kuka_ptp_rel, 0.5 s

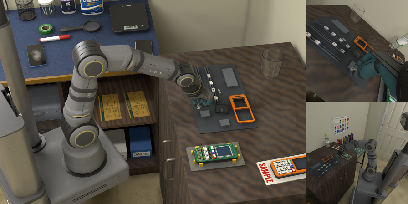R joints 7 6 -7 116 10 32 6, 475 -63 55, -11 24 -97, 91 -37 -19, 0, tips 12 30 105, 14 49 105, 5 37 57. Torso joints 492. Base. Camera -300 -1044 1305, 37 61 -70, 85 -53 -1

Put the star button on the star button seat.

PTP_REL {A1 10.26, A2 -7.92, A3 -9.58, A4 10.89, A5 20.20, A6 -3.93, A7 -35.93}
GRIP(0.0)
